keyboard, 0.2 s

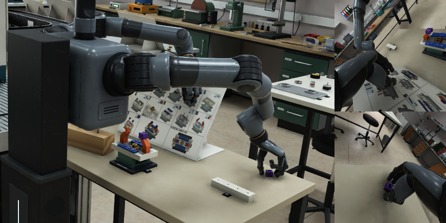R 428 717 1695, 0 100 0, 100 0 5, 38, tips 16 20 123, 26 74 125, 6 74 125, -13 40 66. L 121 526 1897, 0 100 0, -44 0 90, 19, tips 17 -29 123, 25 -64 125, 6 -64 125, -13 -41 67. Base. Camera 734, 2 29 96, 100 -8 0

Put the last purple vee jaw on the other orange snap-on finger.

R> x10 thumb 0 5 0 index 0 -5 0 middle 0 -5 0
